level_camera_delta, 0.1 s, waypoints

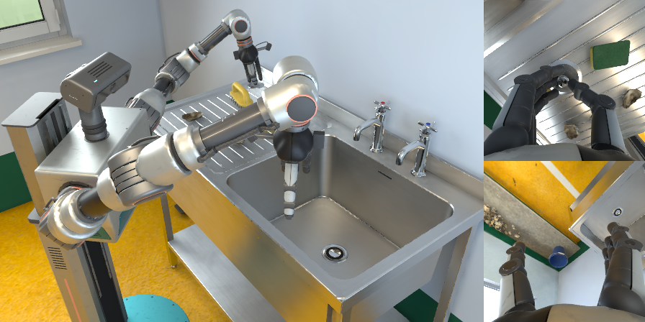R 78 599 777, 0 100 0, 17 0 98, 126, tips 0 -75 145, 23 74 147, 0 74 147, -23 74 147. L 17 814 1764, 21 98 1, 1 1 -100, 15, tips 0 14 144, 23 -8 145, 0 -19 148, -23 -15 145. Base. Camera 1231, -2 56 83, 100 4 0

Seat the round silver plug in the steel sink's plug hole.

R500500500 L460500450499500501485t500491496i500502499m500514495r500502499 B500500500
